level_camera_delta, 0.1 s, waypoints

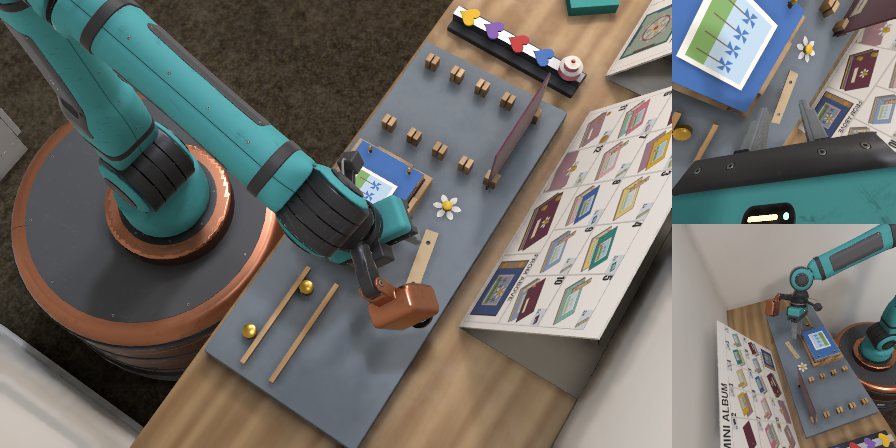R 29 1032 384, 40 90 15, 87 -43 24, 41. Base. Camera 1140, -5 93 37, 100 5 0

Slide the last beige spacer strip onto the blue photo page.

R515508506483523514500 B500500500
